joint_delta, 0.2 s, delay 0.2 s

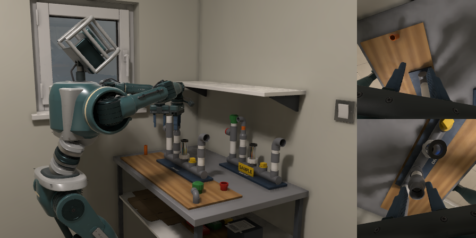R joints 101 -9 -106 40 -69 88 101, 566 45 229, -1 0 -100, -81 -59 0, 38. L joints 99 32 -103 59 -79 86 -102, 599 262 201, 0 1 -100, 79 -61 0, 43. Torso joints 373. Base. Camera -489 -1365 568, 59 79 -17, 80 -60 1

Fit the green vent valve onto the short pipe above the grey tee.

R513501506500505512500501 L516506504517503514511500
